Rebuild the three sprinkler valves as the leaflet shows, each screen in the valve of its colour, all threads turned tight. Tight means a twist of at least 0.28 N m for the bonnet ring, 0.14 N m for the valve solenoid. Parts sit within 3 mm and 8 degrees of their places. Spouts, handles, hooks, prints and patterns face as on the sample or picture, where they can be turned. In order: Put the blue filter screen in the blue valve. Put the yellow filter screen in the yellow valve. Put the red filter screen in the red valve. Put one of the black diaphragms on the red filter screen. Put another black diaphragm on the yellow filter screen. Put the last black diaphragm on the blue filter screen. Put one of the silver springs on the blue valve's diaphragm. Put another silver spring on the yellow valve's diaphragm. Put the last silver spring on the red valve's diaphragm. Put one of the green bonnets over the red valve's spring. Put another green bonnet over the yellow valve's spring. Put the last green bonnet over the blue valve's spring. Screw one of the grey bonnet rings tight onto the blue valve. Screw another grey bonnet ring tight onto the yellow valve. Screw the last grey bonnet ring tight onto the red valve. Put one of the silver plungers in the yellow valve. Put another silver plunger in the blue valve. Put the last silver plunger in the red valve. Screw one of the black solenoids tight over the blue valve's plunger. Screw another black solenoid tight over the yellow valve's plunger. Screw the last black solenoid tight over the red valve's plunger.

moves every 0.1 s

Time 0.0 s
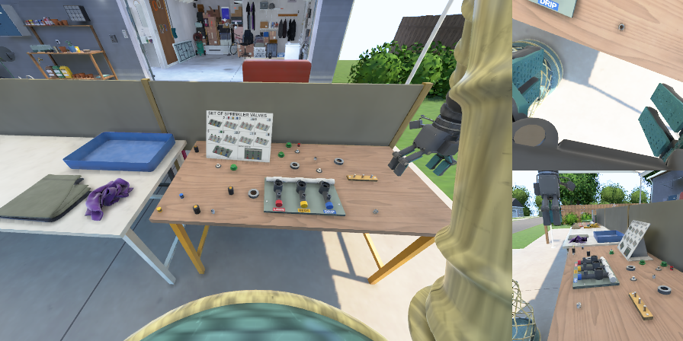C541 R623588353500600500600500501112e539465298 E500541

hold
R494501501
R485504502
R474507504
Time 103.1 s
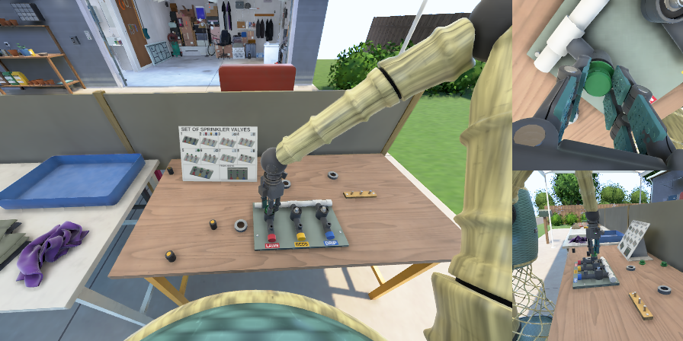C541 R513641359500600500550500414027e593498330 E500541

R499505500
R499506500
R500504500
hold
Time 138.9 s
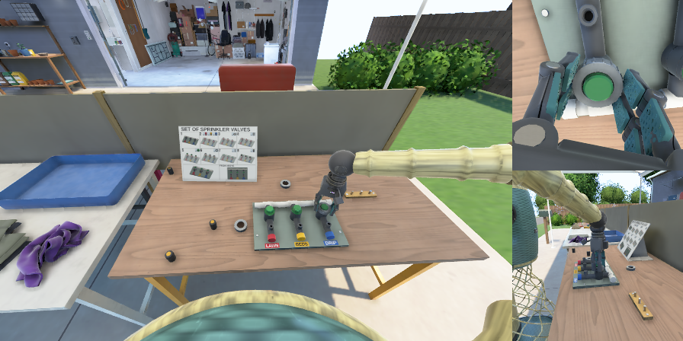C541 R571645362500600500409500541051e664545298 E500541

R499500499500544500500e500500500
R499500499500550500500
R499500499500550500500e500498500
R498500499500541500500
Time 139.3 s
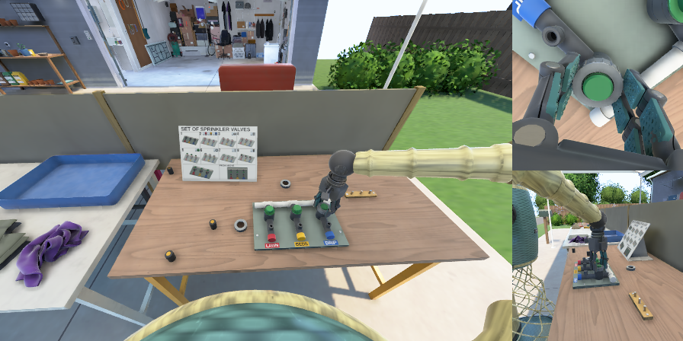C541 R571646362500600500456500590051e664545298 E500541

R498500500500529500500
R498500500500520500500
R498500500500518500500e501502500
R499500500500517500500
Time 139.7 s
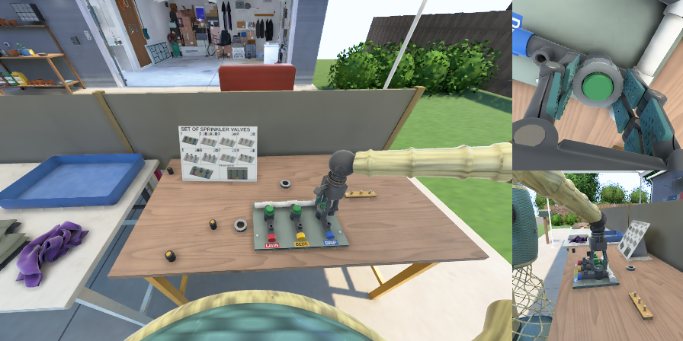C541 R571646362500600500491500600051e664544298 E500541

R499500500500517500500
R498500500500520500500
R498500500500532500500
R498500500500544500500e500499500
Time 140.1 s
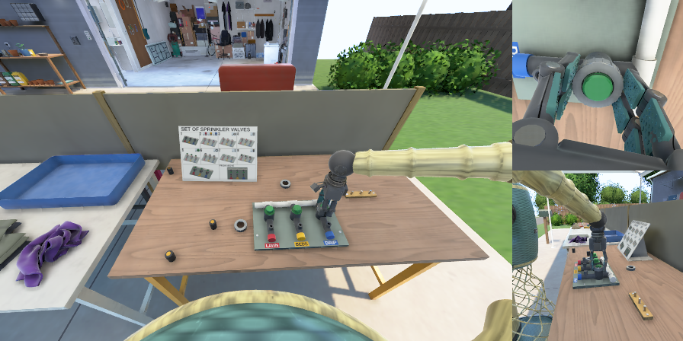C541 R571646362500600500525500597051e663543299 E500541

R498500500500550500500
R498500500500550500500e501500500
R498500500500540500500
R499500500500527500500
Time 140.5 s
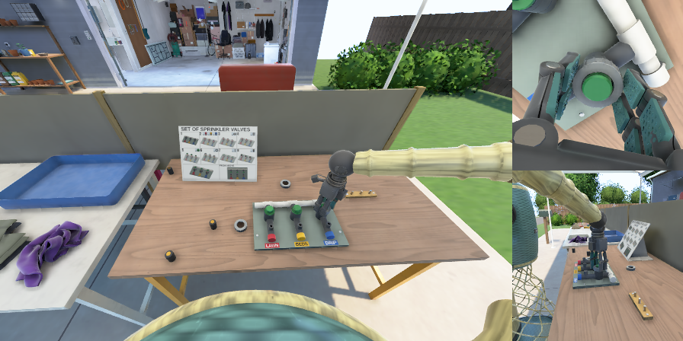C541 R571646362500600500578500563051e663543298 E500541

R499500500500520500500
R499500500500518500500
R499500500500517500500
R499500500500517500500
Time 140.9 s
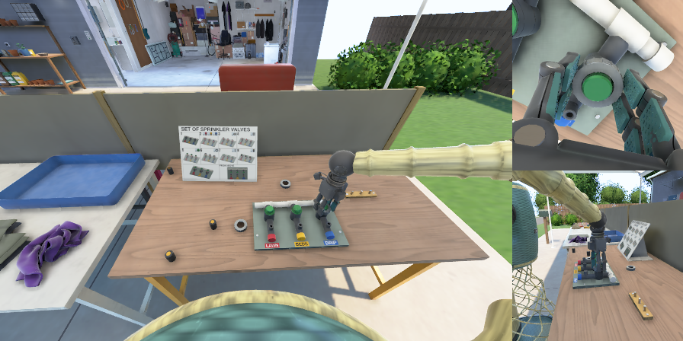C541 R571646362500600500594500533051e663542299 E500541

R499500500500521500500e500501500
R499500500500533500500
R499500500500545500500e499499501
R499500500500549500500
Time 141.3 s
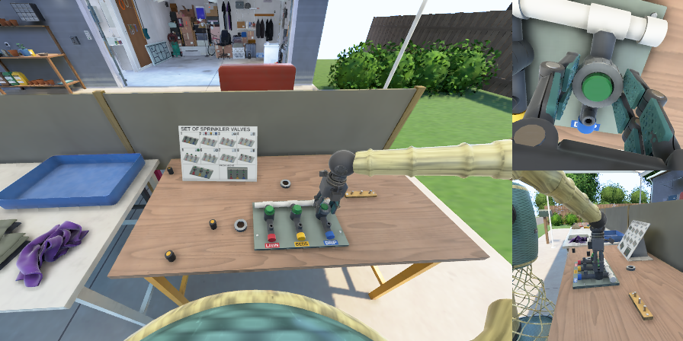C541 R571646362500600500599500486051e663542299 E500541

R499500500500550500500e499498501
R499500500500550500500
R499500500500550500500e498498501
R499500500500550500500
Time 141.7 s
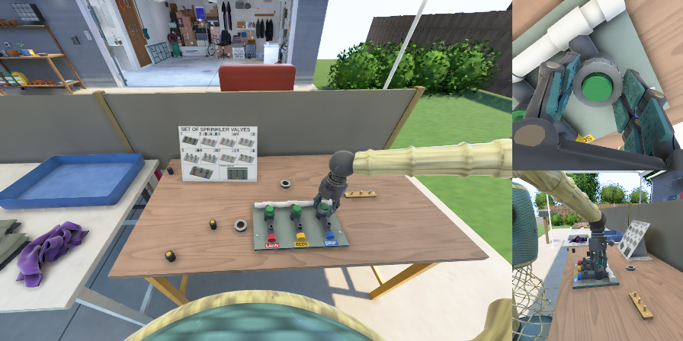C541 R571646362500600500569500428051e662541299 E500541

R499500500500550500500e499498500
R499500500500550500500
R499500500500550500500e499498501
R499500500500544500500
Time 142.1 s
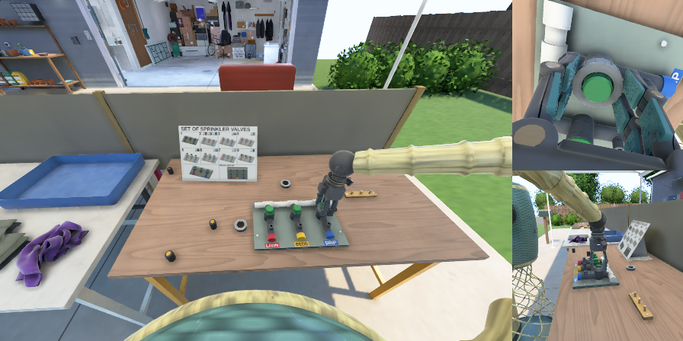C541 R571646362500600500501500400051e661539299 E500541

R499500500500525500500
R499500500500508500500
hold
hold
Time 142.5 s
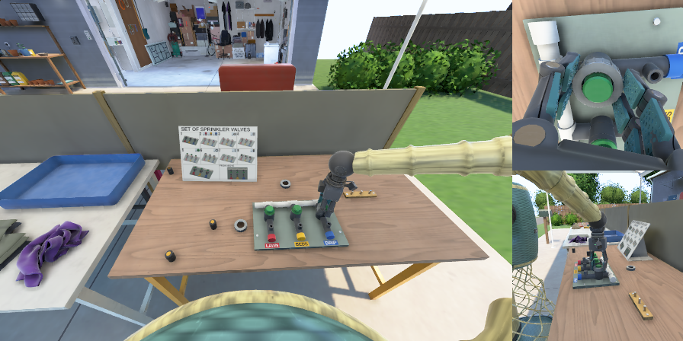C541 R571646362500600500469500405051e661538299 E500541

R499500500500498500510
R499500500500493500500
R501498500500476500500e502503498
R503497500500459500500e505506495
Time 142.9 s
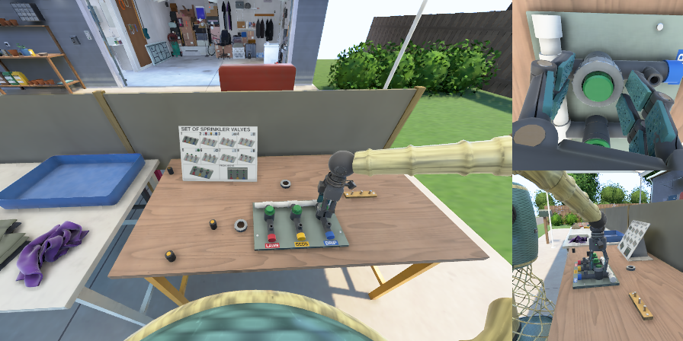C541 R571646362500600500485500401061e662539299 E500541

R503496501500451500500
R503496502500450500500e503504497
R501496503500451500500e503504498
R501496504500451500500e501503500
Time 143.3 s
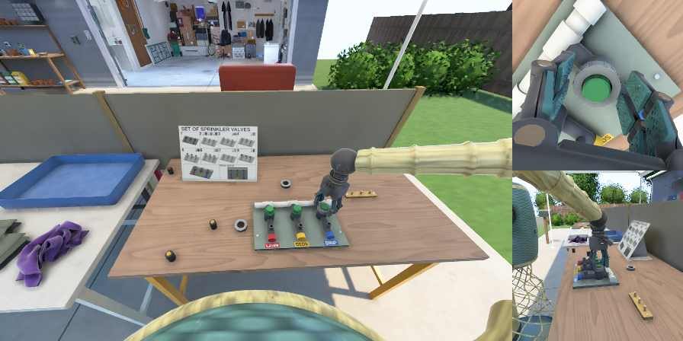C541 R572644363500600500556500417061e663540297 E500541

R500496505500450500500e499502502
R498496505500450500500e498500503
R496497504500450500500e498501504
R495496504500449500500e497500505
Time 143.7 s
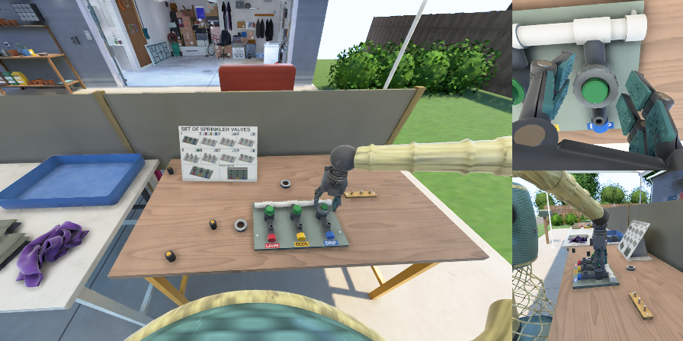C541 R572642364500600500595500469061e663541299 E500541

R496497503500462500500e498501504
R498498501501483500500
hold
R500500500500500500500
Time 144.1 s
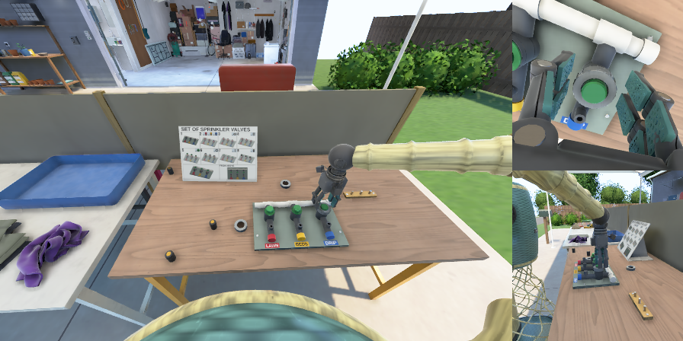C541 R571642365500600500599500513061e662541299 E500541

hold
hold
hold
R500500499500500500465
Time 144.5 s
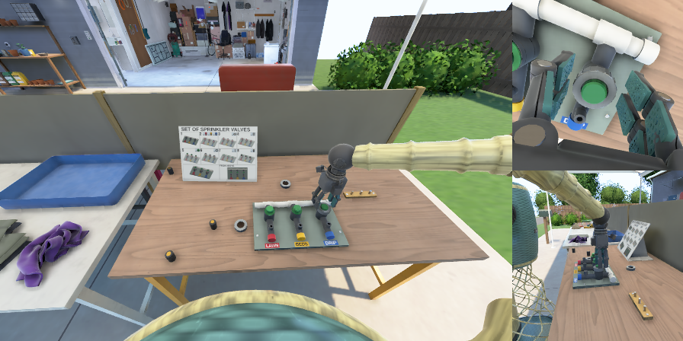C541 R571642365500600500599500513061e662541300 E500541

hold
R500500500
hold
hold
hold
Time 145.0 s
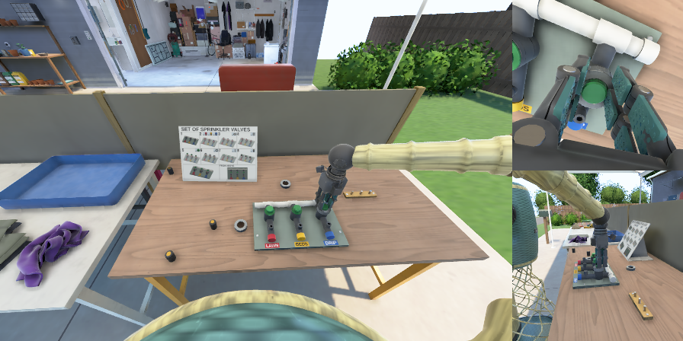C541 R571642365500600500599500513029e662541299 E500541

R500500500500500500496
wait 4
R500500500500500500532
hold
hold
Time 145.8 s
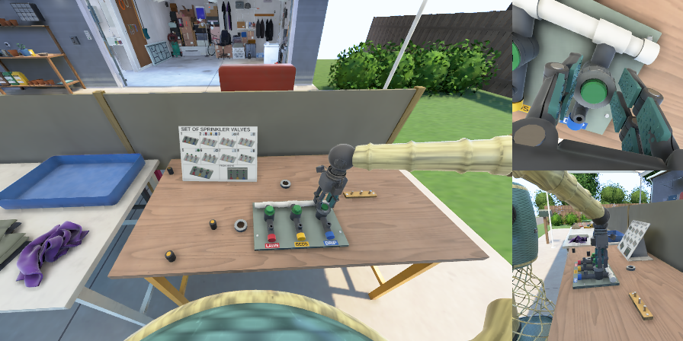C541 R571642365500600500599500513058e662541299 E500541

hold
hold
hold
R497500499500480499500
R495501497500459498500e497501505
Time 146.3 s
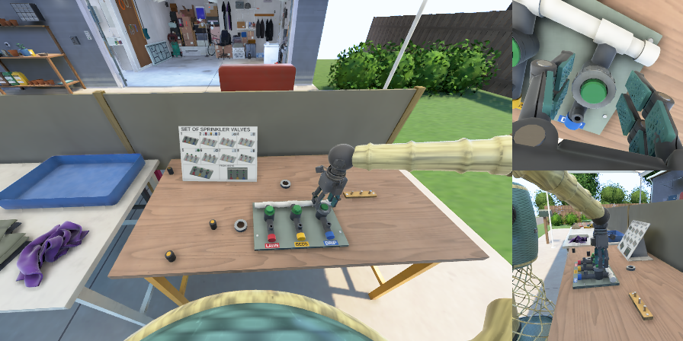C541 R570642365500600500597500525061e662541300 E500541

R495502496500451499500e499504503
R497503495499450500500e501504501
R498502495499450500500e503504499
R499502495500450500500e502504498
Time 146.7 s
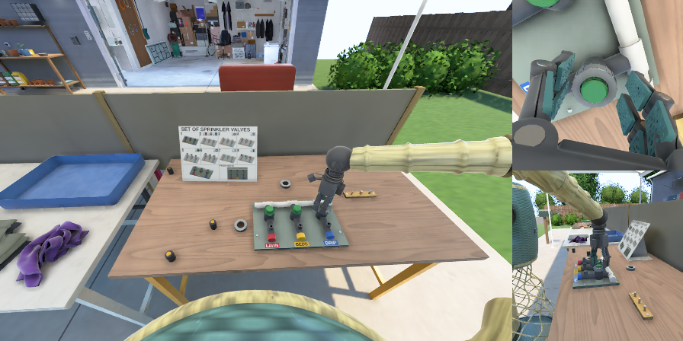C541 R569643363501600500554500584061e662543301 E500541

R500502495500450500500e503504497
R501501495499450500500e503504497
R502502496499451500500e503504497
R502502498499450500500e504505497
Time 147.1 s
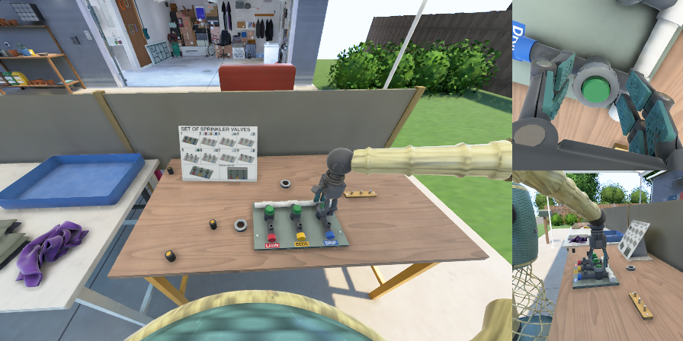C541 R569644361501600500481500598061e663544299 E500541

R502502498500450500500
R502503498500450500500
R503502499499450500500e502504498
R502502501499450500500
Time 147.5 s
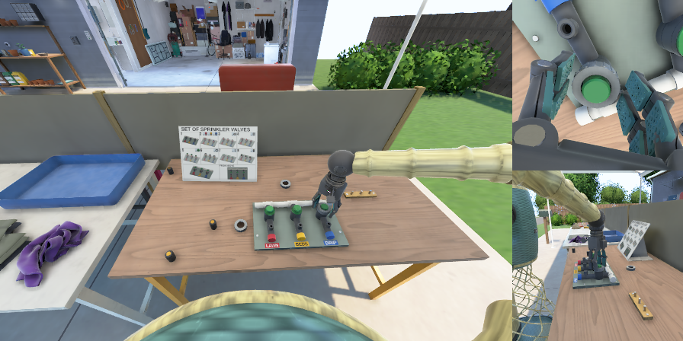C541 R571645361501600500419501558061e664546298 E500541

R502502501499450500500e502505499
R501502502500450500500
R501502502500450500500
R500501502500450500500e500502501
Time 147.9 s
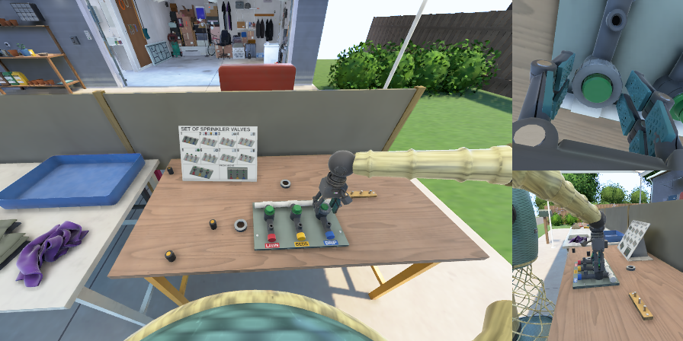C541 R571646361501600500401501486061e664546298 E500541

R500501501499451500500
R500501500499454500500e501503500
R499500500500469500500
R499499500500490500486
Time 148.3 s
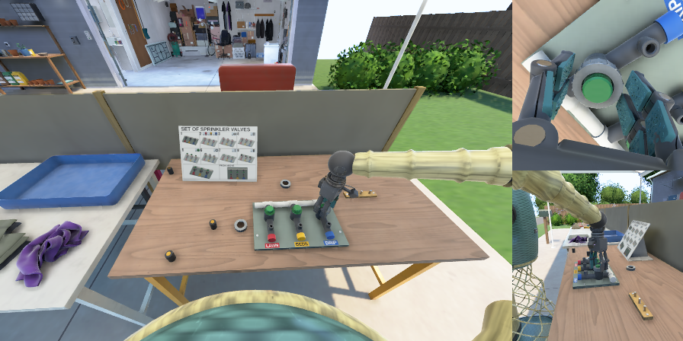C541 R571646362501600500428501430061e665548298 E500541

R500499500500517500500
R500500500500539500500e500500500
R500501500501548500500
R500501500501550500500e500500500
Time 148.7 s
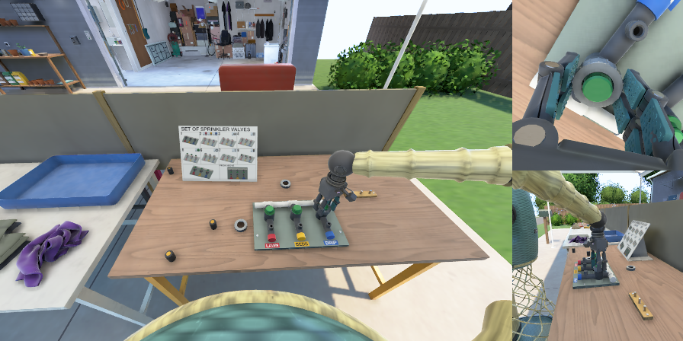C541 R571646362501600500405501469052e665547298 E500541

R500501500501551500493
R500501500500550500504e499499501
R500501500500550500500
R500501500501550500500e499499500
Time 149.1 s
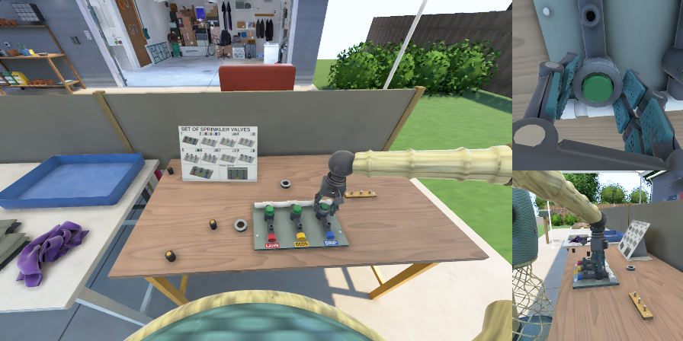C541 R571646362501600500406501535052e664546299 E500541

R500501500501550499500
R500501500501550500500e500501500
R500501500501550500500
R500501500501550500500e499499501
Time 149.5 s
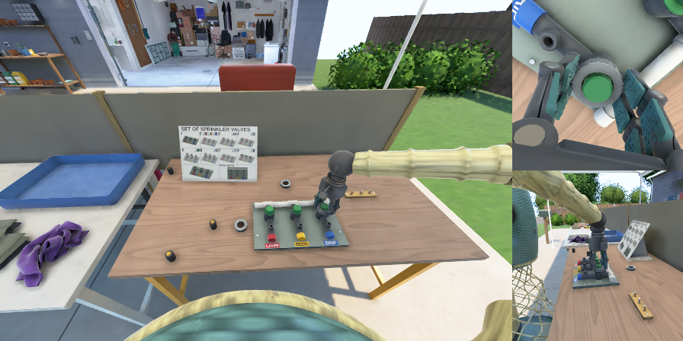C541 R571646362501600500464501593052e664546299 E500541

R500501500501550500500
R500501500501550500500e499499500
R500501500501550500500e499500500
R500501500501550499500e501501500
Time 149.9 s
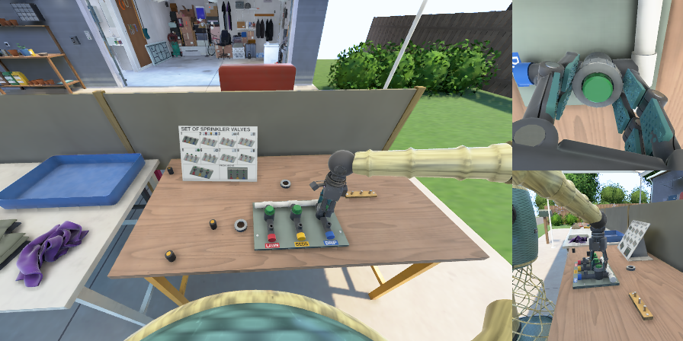C541 R571646362501600499538501592052e664545299 E500541

R500501500501550499500
R500501500502550499500
R500501500502550499500e499498500
R500501500501550499500
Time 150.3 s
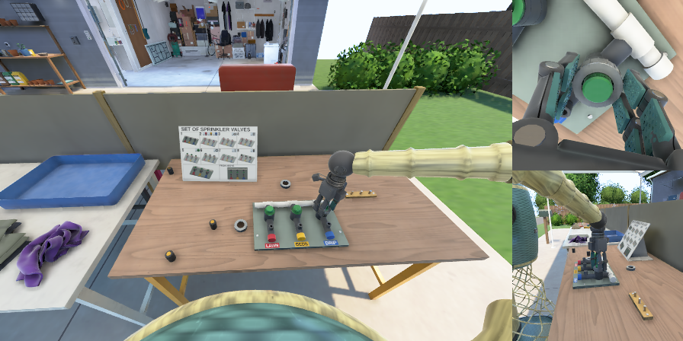C541 R571646362500600499591500541052e664544299 E500541

R500501500501550499500e499498501
R500501500501550499500
R500501500501550499500e498498502
R500501500501550499500
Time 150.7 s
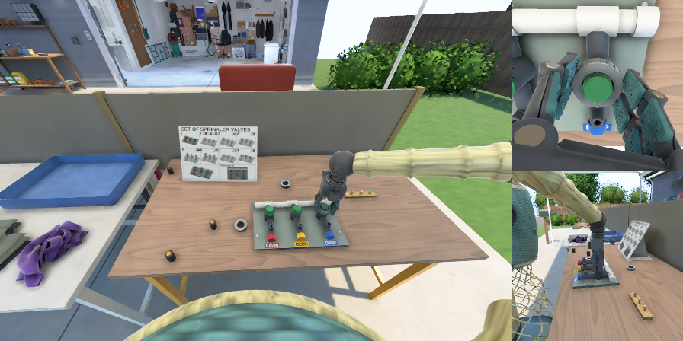C541 R571646362500600500594500467052e664544299 E500541

R500501500500550499500e498498502
R500501500500550499500
R500501500500550499500e497498503
R500501500500550499500
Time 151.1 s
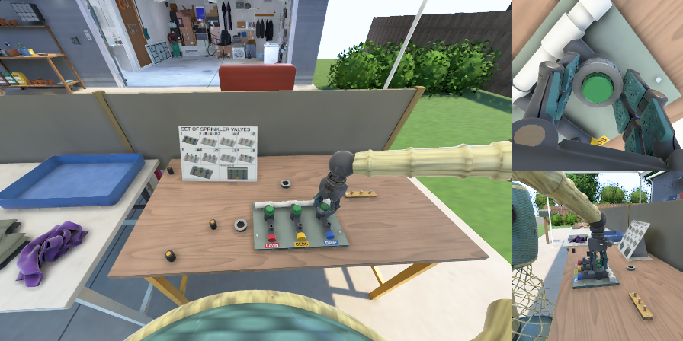C541 R571646362501600500546500411052e663543299 E500541

R500501500500550499500e499499502
R500501500500550499500
R500501500500544500500
R500501500500525500500
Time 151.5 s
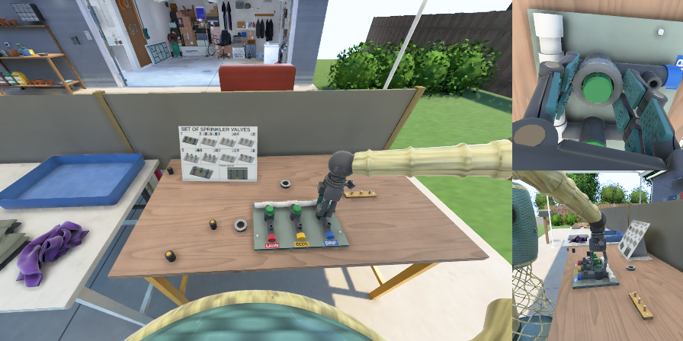C541 R571646362501600500476500403052e662541299 E500541

R500501500500508499500
hold
hold
R500500500500500500500
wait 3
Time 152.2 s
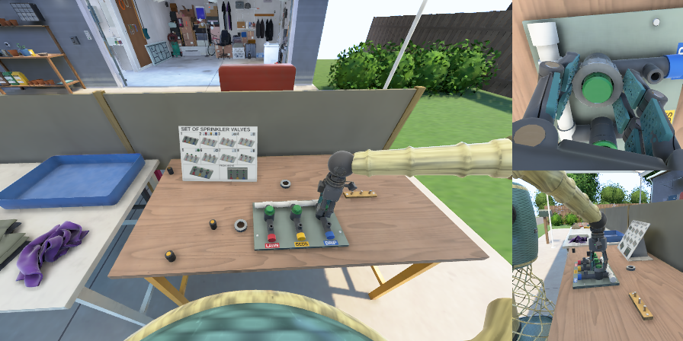C541 R571646362501600500469500405051e662541300 E500541

R500500500500498500510
R500500500500492500500
R500500500500475500500
R500500500500458500500e500502500
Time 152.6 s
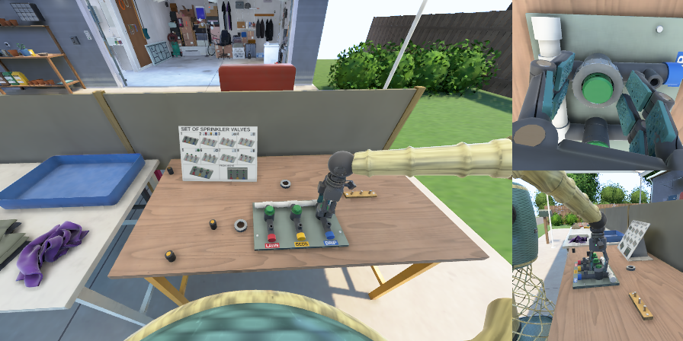C541 R571646362501600500478500402062e662540299 E500541

R500500500499450500500e502505500
R500500500499448500500
R499500500500448500500e501503500
R499500500500448500500
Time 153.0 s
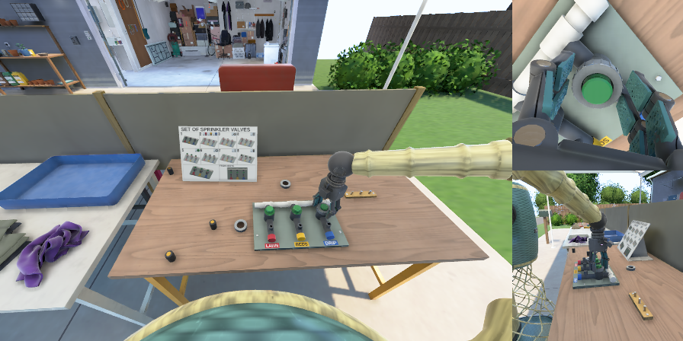C541 R571647362501600500551499414062e662542299 E500541

R500500500499448500500e501503500
R500500500499449500500
R500500499499448500500e500503500
R499500499500448500500
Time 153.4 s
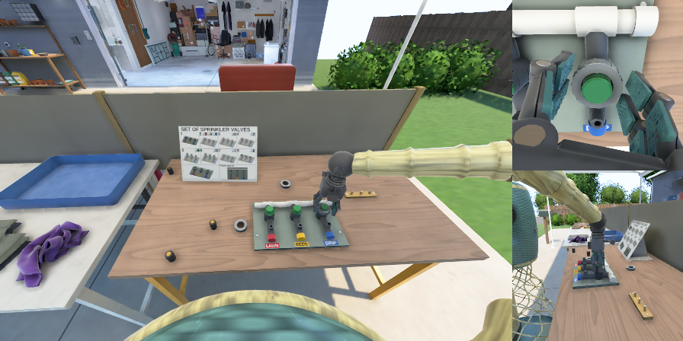C541 R571646362501600500599499485062e663543299 E500541

R499500500500448500500e501504500
R500500501499449500500
R500500500499449500500e501503500
R500499500500448500500
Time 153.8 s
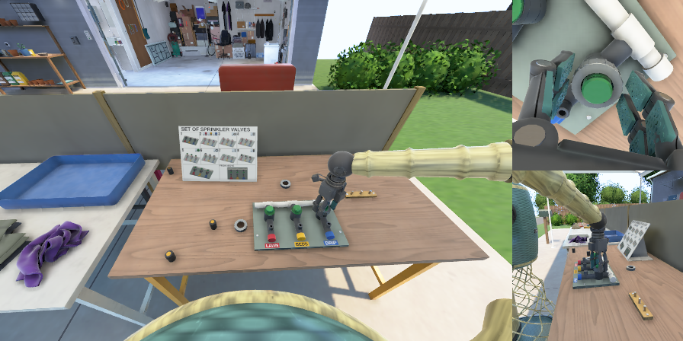C541 R571647362501600500581499559062e663544299 E500541

R500499500500448500500e501503499
R500500500500449500500
R500501500499448500500e501503500
R500500500499448500500
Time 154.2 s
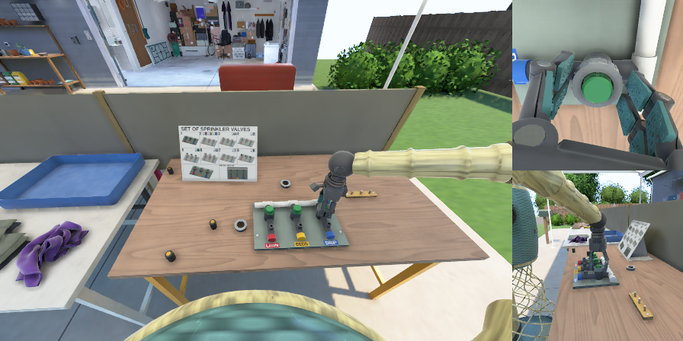C541 R571646362501600500515500599062e664545299 E500541

R499500500500448500500e501503500
R499500500500448500500
R500500499499448500500e501503500
R500499500499449500500
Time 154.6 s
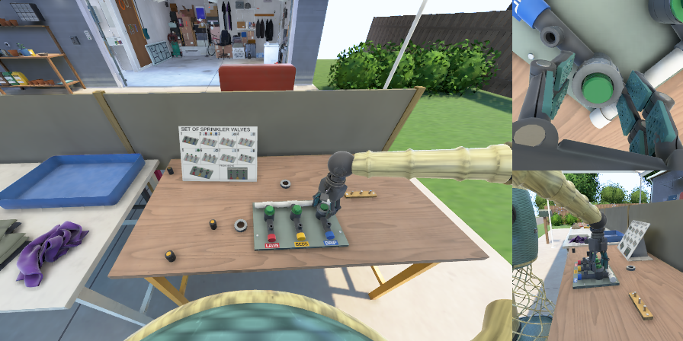C541 R571647362501600500448501586062e664546299 E500541

R500500500500449500500e501503499
R500500500500448500500
R500500500499448500500e501503500
R500499500499449500500
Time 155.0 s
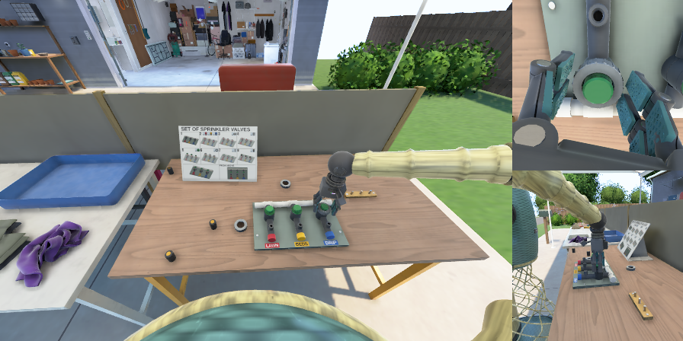C541 R571646362501600500401501515062e664547299 E500541

R500500500500448500500e501502499
R500500500500448500500
R500500500499449500500e501503500
R499500500499461500500
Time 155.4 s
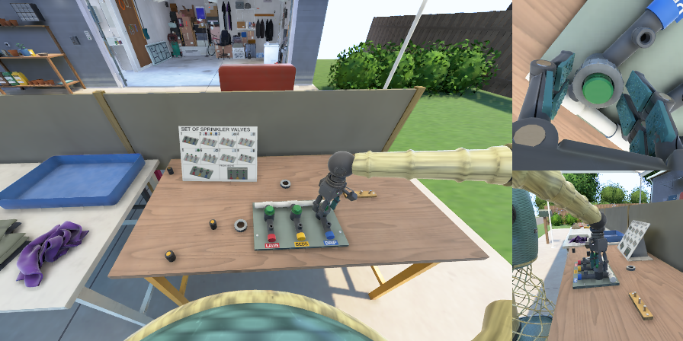C541 R571646362501600500419501441062e664547299 E500541

R499500500500480500485
R500500500500506500500
R500500500500532500500e500500500
R500500500501546500500
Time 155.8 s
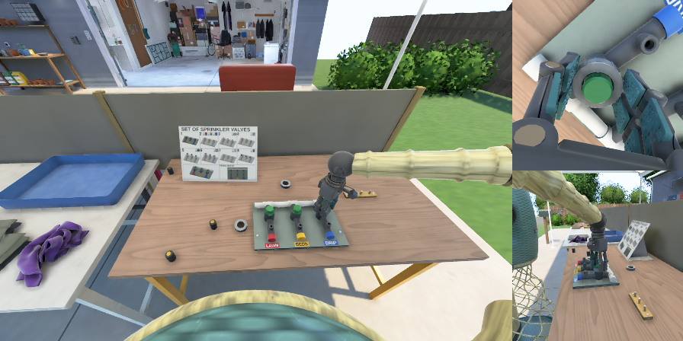C541 R571647362501600500417501444051e665547299 E500541

R500500500501550500500e499498500
R500500500501550500495e500501500
R500500500501550499500
R500500500501551499500
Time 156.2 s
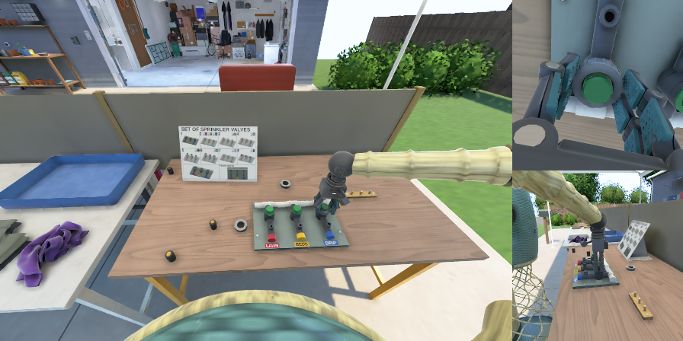C541 R571647362501600500401501517051e664547299 E500541

R500500500501550500500e499499500
R500500500501549500500
R500500500500539499500e500500501
R500500500500526499500
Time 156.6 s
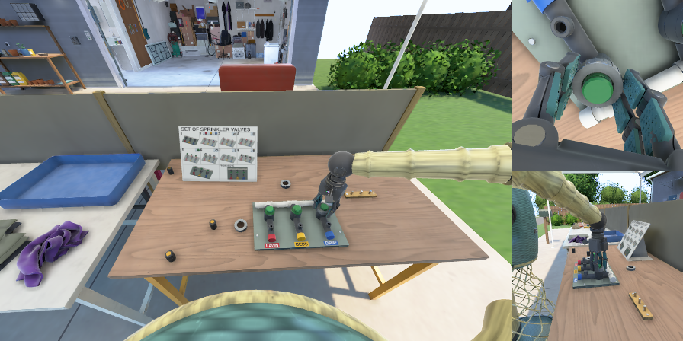C541 R571647362501600500435501576051e664546299 E500541

R500500500501519500500
R500500500500517500500
R500500500500516500500
R500500500501517500500
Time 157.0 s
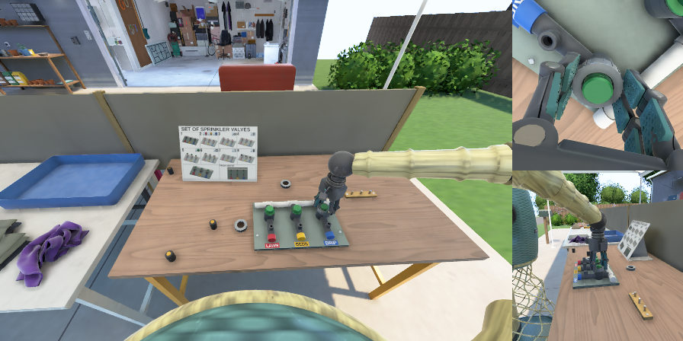C541 R571647362501600500457501590051e664546299 E500541

R500500500501522499500e499499501
R500500500501534499500
R500500500501545500500e500500500
R500500500501549500500
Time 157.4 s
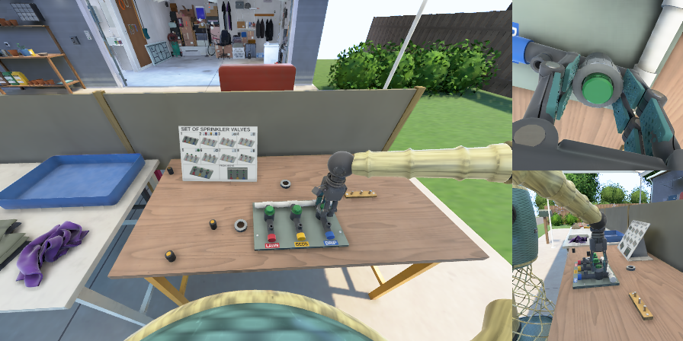C541 R571647362501600499506500600051e664545299 E500541

R500500500501550500500e499499500
R500500500501550500500
R500500500501550499500e500500500
R500500500501540499500
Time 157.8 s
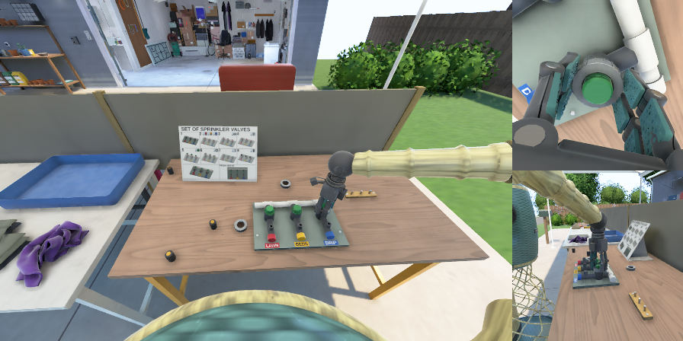C541 R571647362501600499573500569051e663545299 E500541

R500500500501526499500
R500500500501519499500
R500500500501517499500
R500500500501517499500e499500501
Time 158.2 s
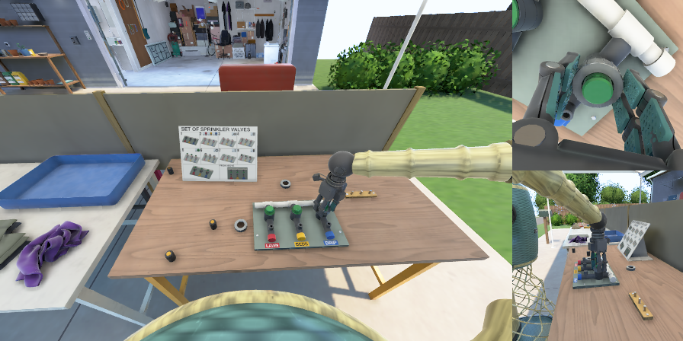C541 R571647362500600499592500540051e663544299 E500541

R500500500501517499500
R500500500501521499500
R500500500501533499500e499499501
R500500500501545499500
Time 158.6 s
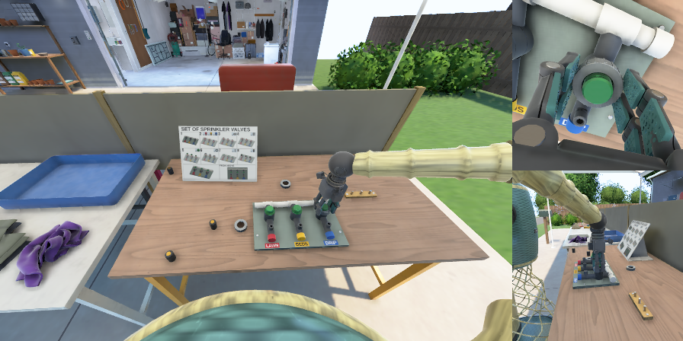C541 R571647362500600500600500505051e664544299 E500541

R500500500501549498500e497497503
R500500500500550499500
R500500500500550499500e497497503
R500500500500550499500
